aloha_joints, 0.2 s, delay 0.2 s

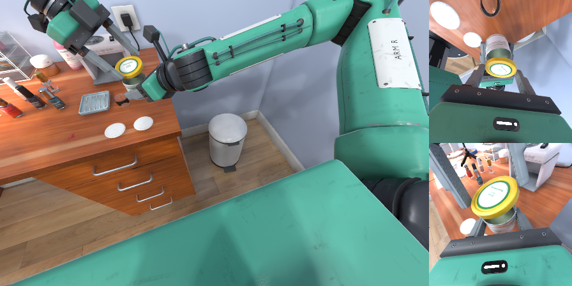R joints 112 33 -106 123 38 -35 77, 559 54 821, 57 71 -42, 78 -63 0, 62. L joints 121 34 -103 94 140 -72 102, 553 53 896, -14 -51 -85, 75 -61 25, 71. Torso joints 307. Camera 122 -24 1087, 54 -20 -82, -35 -94 0
[2.120, 0.600, -1.796, 1.638, 2.441, -1.264, 1.774, 0.64, 1.953, 0.577, -1.858, 2.154, 0.662, -0.611, 1.339, 0.56, 0.307]

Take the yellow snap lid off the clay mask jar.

[2.118, 0.612, -1.795, 1.640, 2.444, -1.279, 1.766, 0.55, 1.954, 0.577, -1.856, 2.157, 0.662, -0.615, 1.341, 0.47, 0.307]
